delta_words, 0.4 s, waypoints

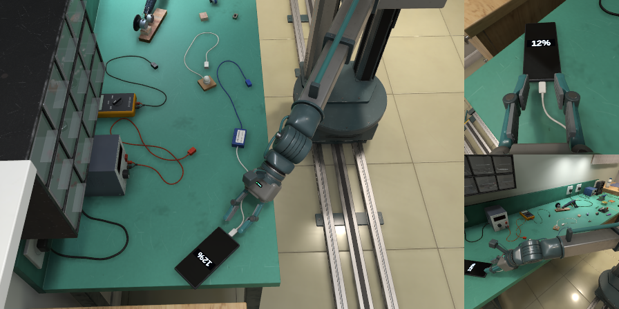R 8 1024 486, -57 57 -59, -72 1 70, 36. Base. Camera 1074, 0 83 55, 100 0 0

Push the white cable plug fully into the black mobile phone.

R right 22 up 48 away 24 tipaway 0 B500500500
